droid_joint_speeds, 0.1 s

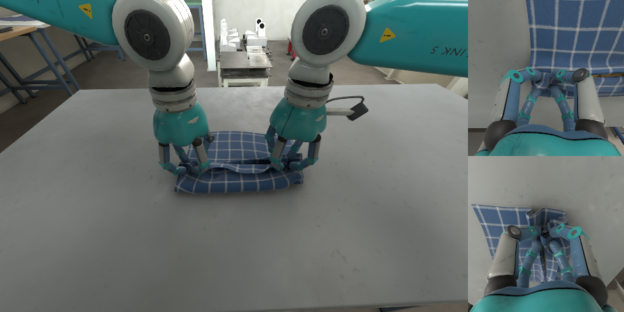R joints 56 24 -67 91 -119 90 112, 409 -65 915, 0 1 -100, -78 63 1, 23, tips 0 -19 123, 17 0 122, 0 17 122, -18 0 122. L joints 73 36 -93 103 -106 69 46, 383 115 912, -1 0 -100, 78 -62 -1, 28, tips 0 22 122, 19 0 122, 0 -19 122, -18 0 121. Torso joints 572. Base. Head 6 45. Camera 157 9 1168, 70 7 -71, 10 -99 0

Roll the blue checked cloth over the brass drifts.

[0.00, 0.00, 0.00, 0.01, 0.00, 0.00, 0.01, 0.65, 0.000, 0.035, 0.003, -0.039, 0.000, 0.008, 0.000, -0.036, 0.013, 0.036, 0.000, 0.008, 0.00, 0.00, 0.00, 0.01, 0.00, 0.00, 0.00, 0.66, 0.000, -0.015, 0.000, -0.023, 0.000, 0.002, 0.000, 0.025, 0.002, 0.020, 0.000, 0.003, 0.000, 0.000, 0.000, 0.00, 0.00, 0.00]
